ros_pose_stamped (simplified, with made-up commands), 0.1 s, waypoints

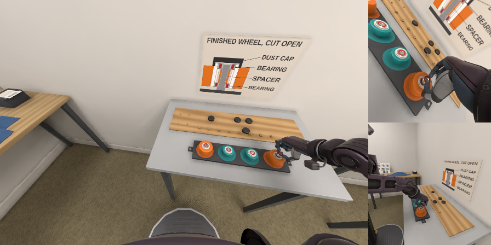R 356 -376 921, 0 0 -100, 98 18 0, 9, tips 14 24 91, 15 52 92, 5 38 53, -8 36 47, -19 35 43. Base. Camera 128 -3 1362, 66 1 -75, 1 -100 0
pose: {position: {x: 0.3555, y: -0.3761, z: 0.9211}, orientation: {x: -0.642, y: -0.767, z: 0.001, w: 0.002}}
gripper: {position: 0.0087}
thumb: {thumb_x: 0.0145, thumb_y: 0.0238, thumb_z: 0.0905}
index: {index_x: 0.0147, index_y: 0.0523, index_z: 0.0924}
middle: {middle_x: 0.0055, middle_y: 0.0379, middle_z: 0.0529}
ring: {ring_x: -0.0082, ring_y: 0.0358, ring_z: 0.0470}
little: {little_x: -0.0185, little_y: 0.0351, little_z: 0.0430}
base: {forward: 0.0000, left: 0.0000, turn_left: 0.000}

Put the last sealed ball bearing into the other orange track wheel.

pose: {position: {x: 0.3572, y: -0.3762, z: 0.9208}, orientation: {x: -0.647, y: -0.762, z: 0.002, w: -0.001}}
gripper: {position: 0.0000}
thumb: {thumb_x: 0.0142, thumb_y: 0.0267, thumb_z: 0.0884}
index: {index_x: 0.0159, index_y: 0.0459, index_z: 0.0894}
middle: {middle_x: 0.0055, middle_y: 0.0379, middle_z: 0.0528}
ring: {ring_x: -0.0082, ring_y: 0.0359, ring_z: 0.0467}
little: {little_x: -0.0183, little_y: 0.0352, little_z: 0.0431}
base: {forward: -0.0001, left: -0.0001, turn_left: 0.000}
